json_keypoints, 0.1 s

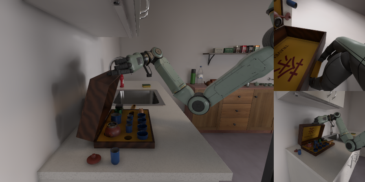R 765 -88 285, 96 3 -26, -3 100 0, 34, tips 20 19 149, 20 89 150, 8 54 76, -13 51 67. Base. Camera 628 582 354, 3 -97 -23, -100 -3 0
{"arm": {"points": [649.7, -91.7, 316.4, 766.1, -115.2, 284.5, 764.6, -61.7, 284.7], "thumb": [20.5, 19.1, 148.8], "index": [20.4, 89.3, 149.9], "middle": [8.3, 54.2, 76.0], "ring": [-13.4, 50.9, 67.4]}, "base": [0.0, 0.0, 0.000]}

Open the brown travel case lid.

{"arm": {"points": [690.8, -89.2, 320.5, 807.3, -105.0, 289.6, 806.2, -66.7, 289.6], "thumb": [22.5, 51.2, 141.7], "index": [24.2, 59.0, 141.7], "middle": [8.3, 54.3, 76.0], "ring": [-13.4, 50.9, 67.3]}}
